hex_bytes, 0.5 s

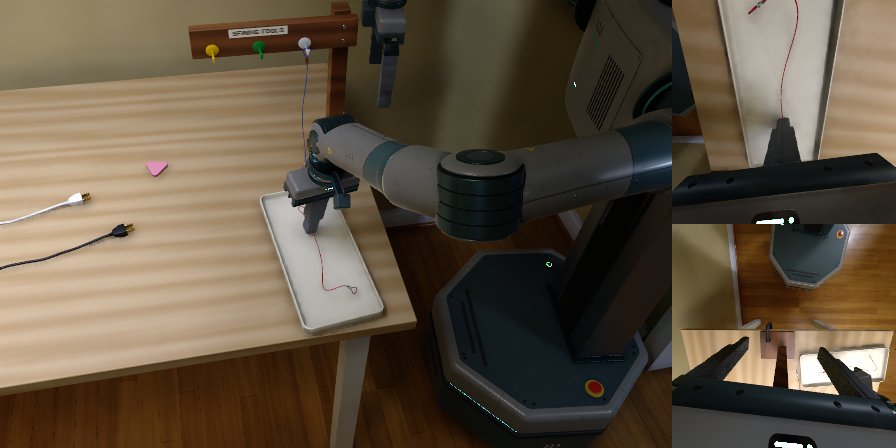R 122 760 1055, 0 100 0, 7 0 -100, 128. L -3 962 847, -14 98 12, -89 -8 -44, 0. Camera 987, 4 75 66, 100 -5 0

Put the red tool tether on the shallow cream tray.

8008018008008008000007FF7FC80D8078167F8FFE
